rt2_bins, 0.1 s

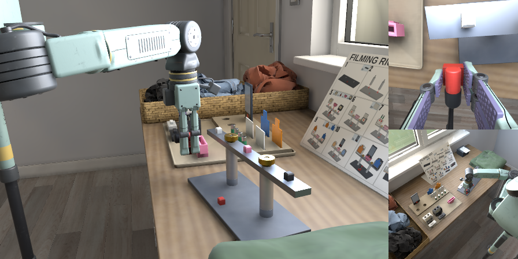R 594 -120 94, 1 1 -100, 8 -100 -1, 31. Base. Camera 464 -927 376, 17 94 -29, 98 -19 -5

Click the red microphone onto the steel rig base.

0 132 107 126 129 129 130 210 128 128 128
